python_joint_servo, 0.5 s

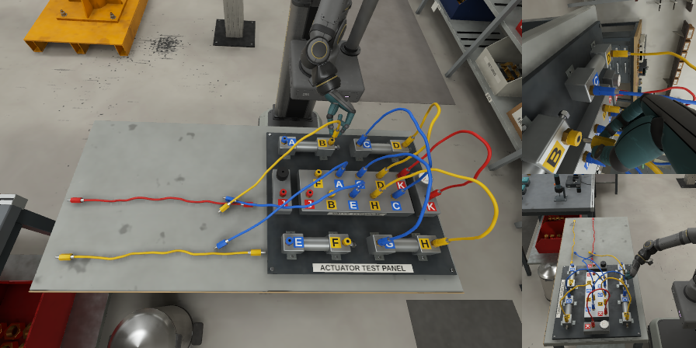R joints 29 -1 10 125 75 46 -161, 490 -15 925, 67 -11 -74, 23 97 7, 3, tips 13 28 104, 14 48 105, 6 38 53. Torso joints 429. Base. Camera 908 -251 1482, -45 4 -89, -2 100 5
arm.servo_j([0.508, -0.014, 0.174, 2.184, 1.308, 0.799, -2.810])
arm.gripper.move(0.003)
arm.move_thumb(0.013, 0.028, 0.104)
arm.move_index(0.014, 0.048, 0.105)
arm.move_middle(0.006, 0.038, 0.053)
torso.move(0.429)
base.move(0.000, 0.000, 0.000)

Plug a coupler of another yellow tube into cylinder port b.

arm.servo_j([0.503, -0.006, 0.177, 2.202, 1.353, 0.777, -2.875])
arm.gripper.move(0.000)
arm.move_thumb(0.016, 0.054, 0.092)
arm.move_index(0.019, 0.022, 0.091)
